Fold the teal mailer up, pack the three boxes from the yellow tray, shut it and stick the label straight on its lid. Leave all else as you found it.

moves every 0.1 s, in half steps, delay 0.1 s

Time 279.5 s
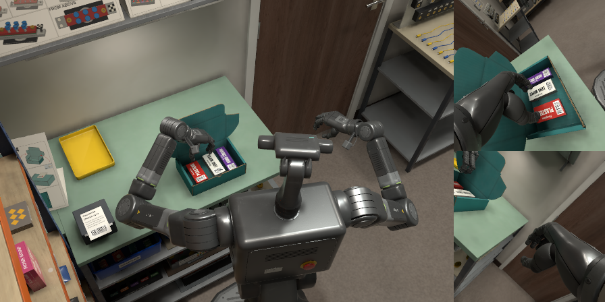C551 R597835547469591528433458561028t515526624i521568625m504568625r487569622l472571609e653834456 L484841520497600498421496439057t515489625i524418625m506417625r490460566l479461560e434822444

L530500514500510500500 B502497523
L529498515500510500500 B502496522
L530498514500510500500 B502497522
L530498514502510499500 B502497522
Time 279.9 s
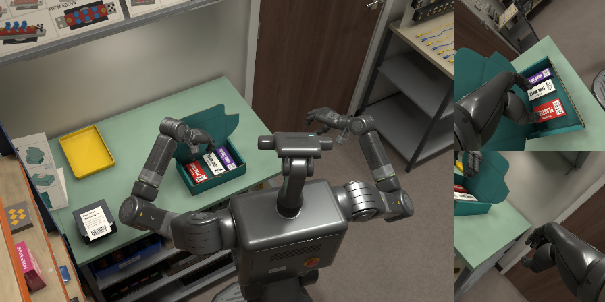C551 R589835551467591526429458556028t515526624i521568625m504568625r487569622l472571609e651834464 L484841520497600498421496439057t515489625i524418625m506417625r490460566l479461560e437822443

L528498513500510500500 B501497521
L526498512500508500500 B501497521
L525498510501508502500 B502497520
L525498510503508501500 B502497519
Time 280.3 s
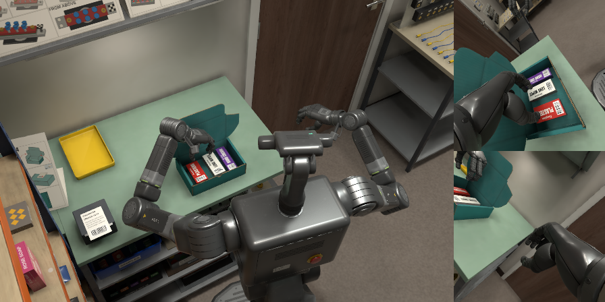C551 R581835554465591524426458552028t515526624i521568625m504568625r487569622l472571609e649834471 L484841520497600498421496439057t515489625i524418625m506417625r490460566l479461560e440822442

L522500512500508500500 B502497518
L524498511500508500500 B501498518
L523498509500508500500 B501498517
L522496508502508499500 B501498516
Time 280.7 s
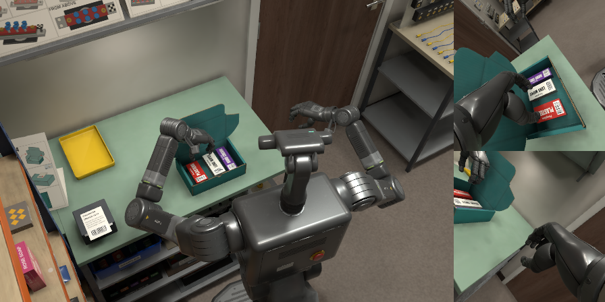C551 R574835557464591522423458548028t515526624i521568625m504568625r487569622l472571609e647834477 L484841520496600498420496439057t515489625i524418625m506417625r490460566l479461560e442822441

L520498509502506499500 B502497516
L520498509500506500500 B501497515
L520498509500506500500 B501498514
L518498505500506500500 B501498513
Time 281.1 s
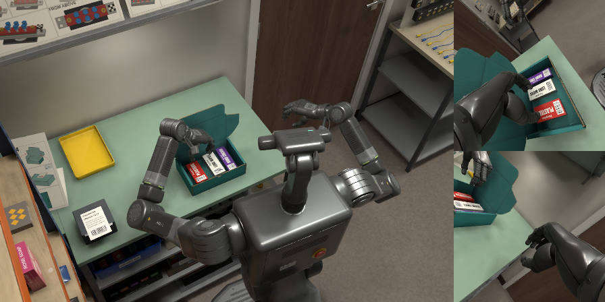C551 R569835559463591520421458544028t515526624i521568625m504568625r487569622l472571609e645834482 L484841520497600498421496439057t515489625i524418625m506417625r490460566l479461560e444821440

L515498505500506500500 B501498513
L513498506 B501499512
L513496506502504499500 B501499510
L509498503502504499500 B501499509
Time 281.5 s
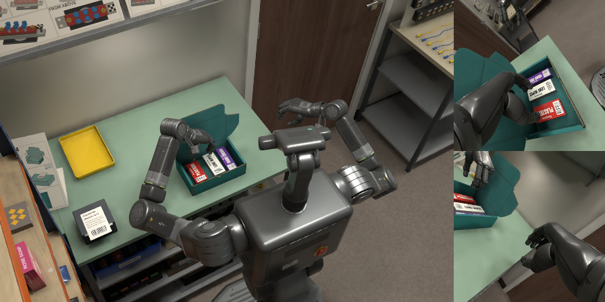C551 R564835560462591519419458541028t515526624i521568625m504568625r487569622l472571609e643834486 L484841520497600498421496439057t515489625i524418625m506417625r490460566l479461560e445821440

L511498502500504500500 B501498509
L511498502500504500500 B501499508
L511498502500504500500 B501499507
L508498502 B500499506
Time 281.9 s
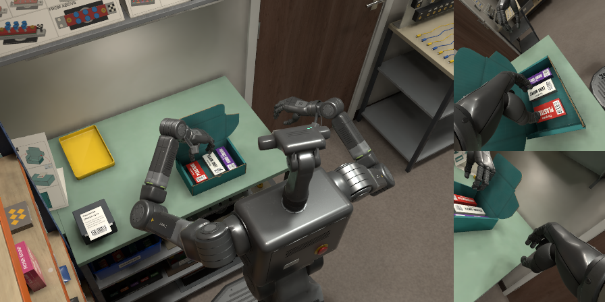C551 R561835561462591518418458539028t515526624i521568625m504568625r487569622l472571609e641834489 L484841520497600498420496439057t515489625i524418625m506417625r490460566l479461560e446821440

L504498500500502500500 B500499506
L504498500 B500499504
L504498500 B501500503
hold
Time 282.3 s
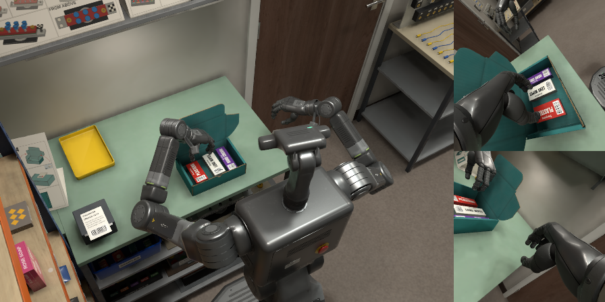C551 R559835561462591518418458538028t515526624i521568625m504568625r487569622l472571609e641834490 L484841520497600498421496439057t515489625i524418625m506417625r490460566l479461560e447821439

B500500502
L499498498500502500500
hold
hold
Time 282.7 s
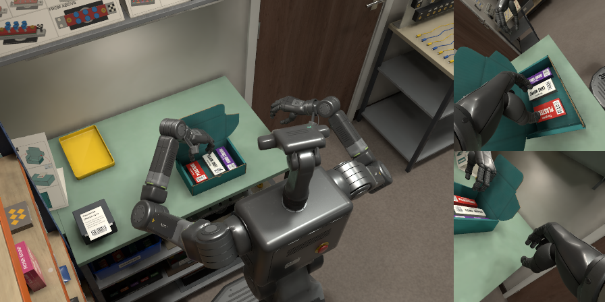C551 R558835561462591517418458538028t515526624i521568625m504568625r487569622l472571609e640834491 L483841520497600498420496440057t515489625i524418625m506417625r490460566l479461560e447821439

hold
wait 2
Lt500501500i500497501
Lt500507501i499490502m500494501r500503508l500501503
Lt500516500i498482500m499486501r499495533l501501520
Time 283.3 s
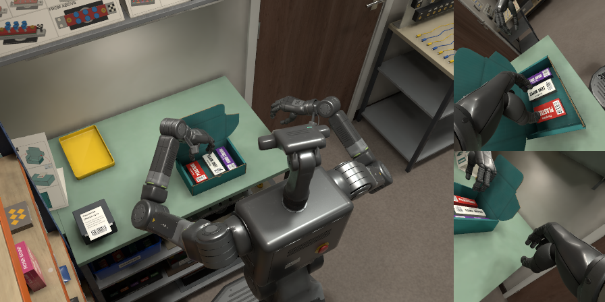C551 R558835561461591517418458538028t515526624i521568625m504568625r487569622l472571609e640834491 L484841520497600498420496440058t514490625i524416626m506417625r490460566l479461560e447821439

Lt501520498i497482498m498480500r497461554l498482543
Lt501516497i498486497m498482499r499441547l493446543
Li499493498r500438523l490437523
Lt500504499r498469503l495456502
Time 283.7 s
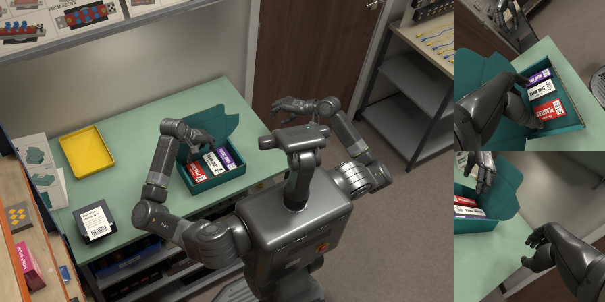C551 R558835561461591517418458538028t515526624i521568625m504568625r487569622l472571609e640834491 L484841520497600498420496440096t515510623i521395624m504396626r489419623l475431609e447821439

Lr499484498l499479493
Ll501491496
hold
hold
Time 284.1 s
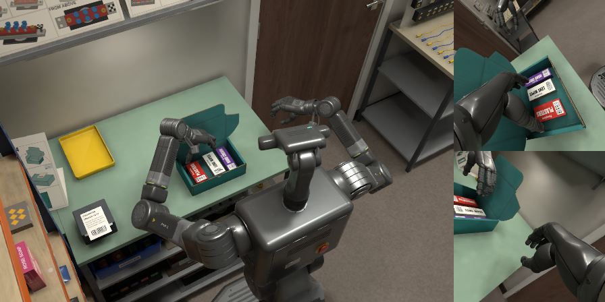C551 R558835561461591517418458538028t515526624i521568625m504568625r487569622l472571609e640834491 L484841520497600498420496440096t515512623i521394624m504394625r488394622l472396602e447821439

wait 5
R500494496499500503500t500499500i500501500m500501500r500501500l500501500 L500498496500498500500t500498501i500502501m500501500
R495484489491498513500t500496500i500504500m500504500r500504500l500504500 L502496489502484499500t500488502i500510501m500506500r500506500l500504502
R493472481485496524500 L505496482502470499500t500483501i500516501m500512500r500512500l500508504
R490464478478494533500 L508496476502460499500t500486501m500512500l500508504
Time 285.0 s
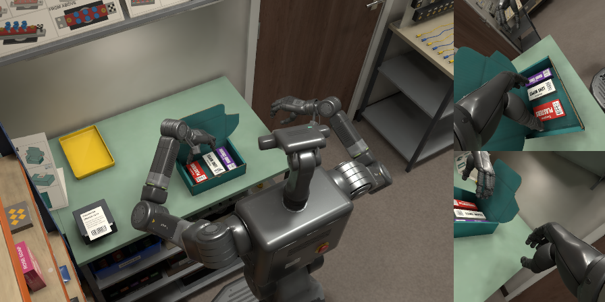C551 R557833560455588513420453539034t515523624i521571625m504571625r487572622l472574609e640835490 L484841518497600498426497433086t515502625i521404626m504399625r488399622l472399604e446822437

R490462478477494534500 L508496476502458499500t500490500i500511500m500512500r500511500
R490462478477494534500 L511494476503456501500t500490500i500511500m500512500r500511500l501505503
R490464478477494534500 L510494479503458501500t500488500i500512500m500512500r500511500l501509503
R489464476478492536500 L511496476502458499500t500489500i500512500m500512500r500511500l501510503
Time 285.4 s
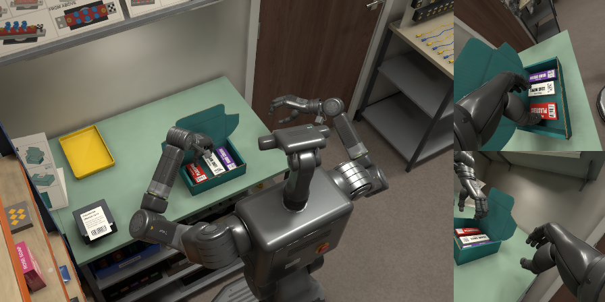C551 R555826555435576498431443544036t515522624i521572625m504572625r487573622l472574609e637838488 L486840514498600499448498415057t515489625i521419625m504415625r488413622l473408608e445826432

R488464477478492536500 L509496477502458499500t500490500i500512500m500512500r500511500l500510501
R483466480477494534500 L509496477502458499500t500491500i500512500m500512500r500512500l499507499
R474468488477494534500 L509496477502458499500t500491500i500505500m500512500r500512500
R451472505477494534500 L509496477502458499500t500492500i500505500m500505500r500508500l499507499
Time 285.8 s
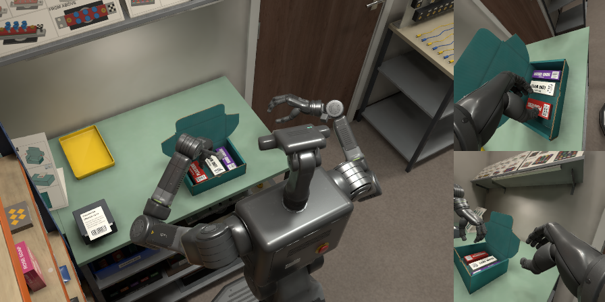C551 R551819552420558485443435550036t515522624i521572625m504572625r487573622l472574609e631843486 L488840511499600500474499404032t515477625i521432625m504430625r488427622l473421609e446829429

R430476524478494536500 L509496477502458499500t500497500m500505500r500506500l500511500
R416480535477494534500 L509500480503458501500i500501500m500501500r500504500
R412482537477494534500 L510506482502458499500t501494498i500504499m500504499
R411480536477494534500 L511512484502458499500t500498500i500501500m500501500l500501500
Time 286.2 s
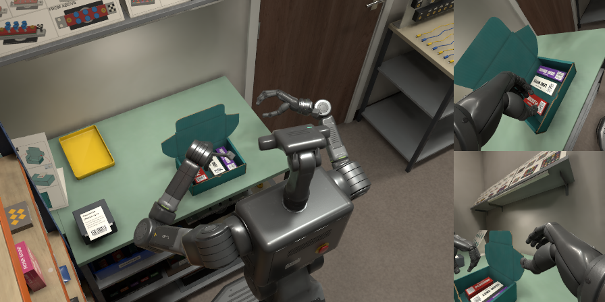C551 R537814557410535473456432558036t515522624i521572625m504572625r487573622l472574609e615846491 L490840507499600501502501400024t515473624i521434625m504434625r488434622l472431609e449832429

R419480533480494532500 L513516482502458499500t500495499i500503500m500501500l500501500
R445486521488496522500 L513518482503458501500t500492498i500504499m500502499
R477492508494500509500 L513522482503460501500t500501500i499500500m499500500r500501500l500502500
L511548488500470500500t500502501i500499500m500501500
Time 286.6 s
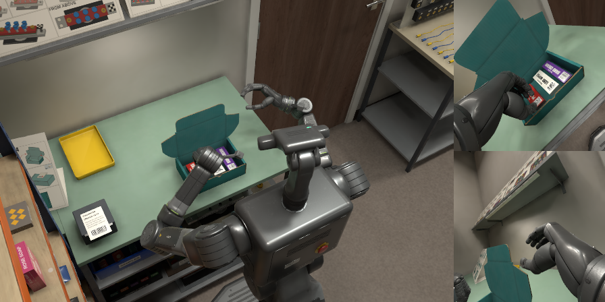C551 R525811562407518468465431564036t515522624i521572625m504572625r487573622l472574609e602846495 L492844504500600502530502404014t515466623i521438625m504436624r488434622l472432609e455837429

R502498496500502500500 L507574493500482500500t500503502i500499501m500501501r500503500l500503500
L502578496t500499500i500501500m501500500
L498562497t501489497i500506498m500503499
L498534497t500499500i500501500m500501500
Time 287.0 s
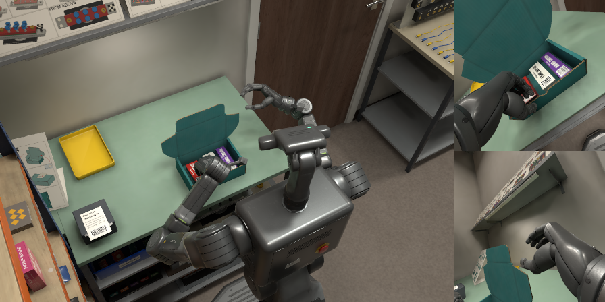C551 R525811562407517469466431564036t515522624i521572625m504572625r487573622l472574609e602846494 L493857504499600502537502407015t516467624i521439625m505436625r488437622l472435609e458842423

hold
Lt499505501
Lt499500500i500501500m500502500r500503500l500503500
Lt500496500i500505500m500505500r500506500l500505500
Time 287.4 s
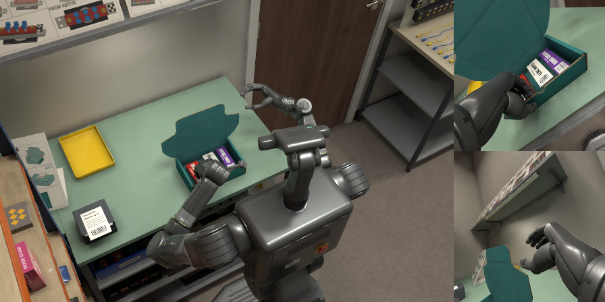C551 R525811562407518469466431564036t515522624i521572625m504572625r487573622l472574609e602846494 L493859503499600502537502407014t515468624i521439625m504438625r488439622l472436609e458843422

Ll500506500
Lt500496500i500505500m500505500r500506500l500506500
Lt500496500i500505500m500505500r500506500l500506500
Lt500501500i500505500m500505500r500506500l500506500
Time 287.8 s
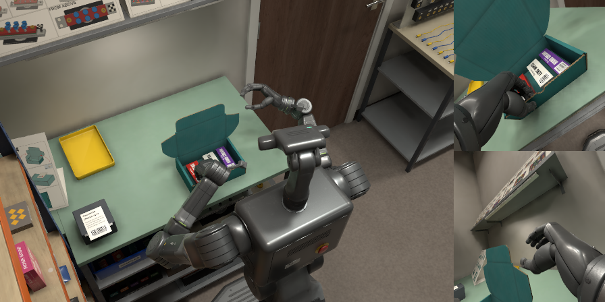C551 R525811562407518469466431564036t515522624i521572625m504572625r487573622l472574609e602846494 L493859503499600502537502407006t515464624i521444625m504444625r488445622l472443609e458843422

Lt500501500i500505500m500505500
Lt500496499i500502499m500501500r500504499l501504500
Lt502478492i499510495m500504497
Lt505464482i499517491m500507495
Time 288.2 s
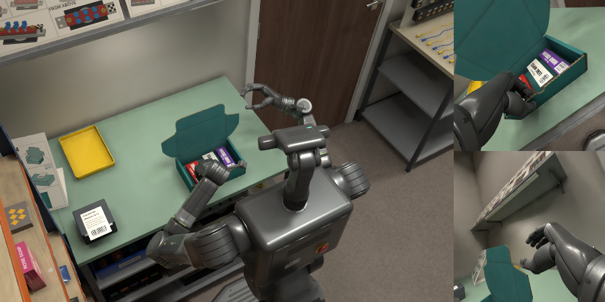C551 R525811562407518469466431564036t515522624i521572625m504572625r487573622l472574609e602846494 L493859503499600502537502407000t515462624i521448625m504448625r488450622l472448610e458843422

Lt506459476i498523488m500510494r501505497
Lt506462477r501507497
Lt506463478i501524487l500501500
Li499524487r501506497
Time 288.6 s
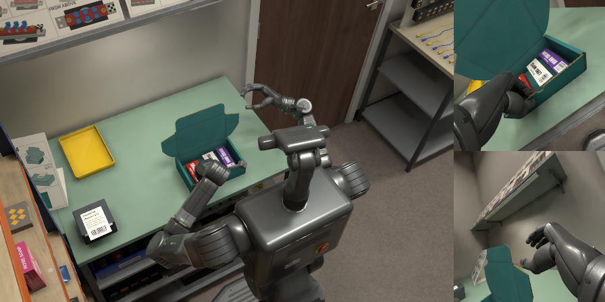C551 R525811562407518469466431564036t515522624i521572625m504572625r487573622l472574609e602846494 L493859503499600502537502407000t515460623i520448625m502449624r487451622l473450609e458843422

Lr501507497
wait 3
L500496496500498500500
L500494496
hold
hold
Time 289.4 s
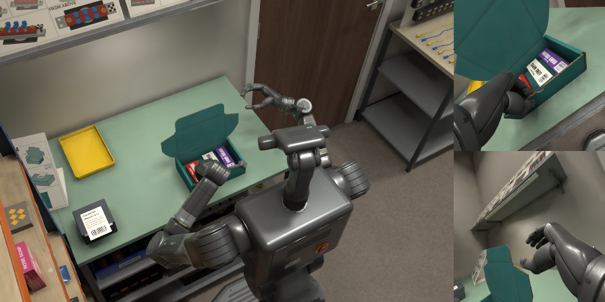C551 R525811562407518469466431564036t515522624i521572625m504572625r487573622l472574609e602846494 L493858503499600502537502407000t515460623i520448625m502449624r487451622l473450609e458843422

hold
hold
L499504498t504463478r502508496
L499508498
L500508496
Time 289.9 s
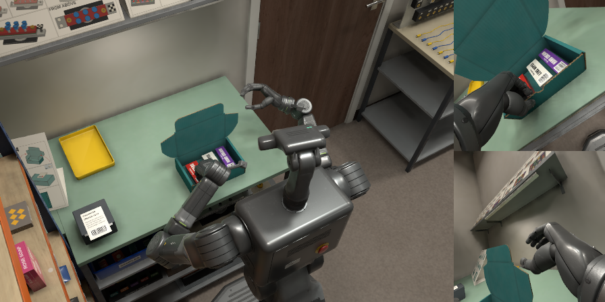C551 R525811562407518469466431564036t515522624i521572625m504572625r487573622l472574609e602846494 L493859503499600502537503407000t515460623i520448625m502449624r488451621l473450609e458843422

hold
hold
L500506496
L500510496
L500514496
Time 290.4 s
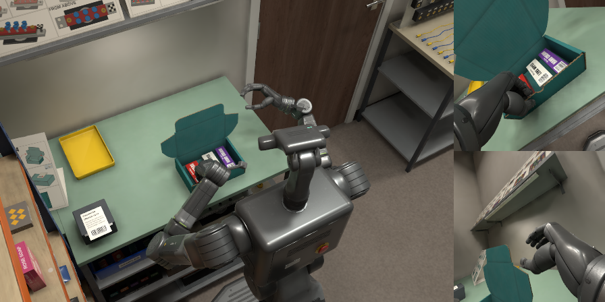C551 R525811562407518469466431564036t515522624i521572625m504572625r487573622l472574609e602846494 L493859503499600503537503407000t515460623i520448625m502449624r488451621l473450609e458843421

L500516496
hold
L500518496
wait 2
R463504486500498500500
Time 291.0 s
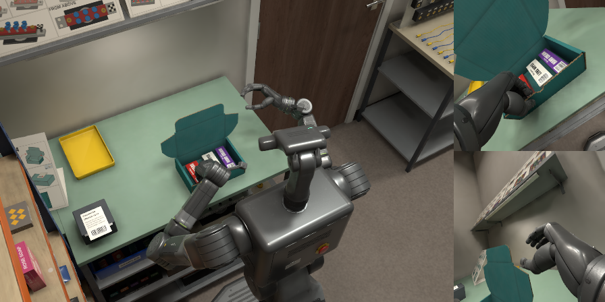C551 R525811562407518469466431564036t515522624i521572625m504572625r487573622l472574609e602846494 L493859503499600504537504407000t515460623i520448625m502449623r488451621l473450609e458843421

R427508471t500501500
R410508463t500500501 L500520496
R422504464502500499500
R433500467503500501500e475506490 Lt506461477i499522489m502508496r501505498
